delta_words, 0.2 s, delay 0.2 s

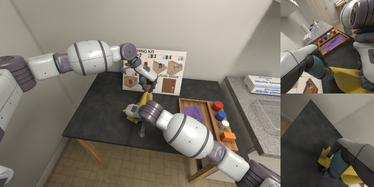R -18 661 428, 20 92 33, -85 -1 53, 28, tips 21 25 153, 22 91 155, 9 54 93. L 46 534 530, 1 100 -1, -99 1 16, 0, tips 22 -48 153, 25 -69 155, 9 -56 79. Base. Head 14 47. Camera 685, 0 73 68, 100 0 0

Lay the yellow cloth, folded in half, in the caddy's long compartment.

R close 10t500506500i501492500m500500500 L right 0 open 1t500494498i501506498m500499500 B500500500
